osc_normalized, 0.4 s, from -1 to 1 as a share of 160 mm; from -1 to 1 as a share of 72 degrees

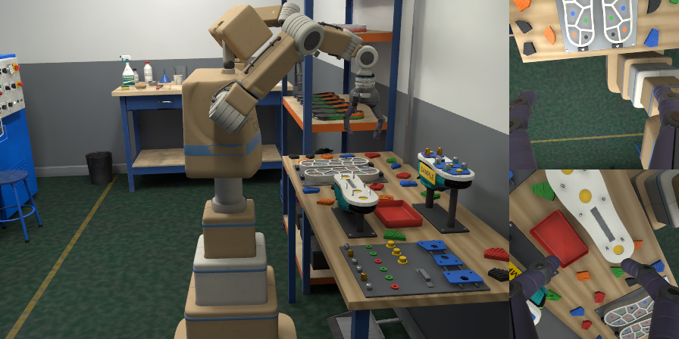R 438 -126 294, -2 1 -100, -84 54 2, 68, tips 0 -46 146, 0 38 147. L 286 374 384, 0 0 -100, 0 -100 0, 126, tips 0 75 146, 0 -74 147. Base. Camera 80 -1617 649, 1 95 -30, 100 -2 -2

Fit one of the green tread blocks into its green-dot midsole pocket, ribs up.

[0.284, -0.538, -0.334, 0.001, -0.002, 0.479, 0.30, 0.000, 0.058, -0.006, 0.000, -0.098, -0.012, 0.000, 0.000, 0.000, 0.000, 0.000, 0.000, -1.00, 0.000, 0.000, 0.000, 0.000, 0.000, 0.000, 0.000, 0.000, 0.000]
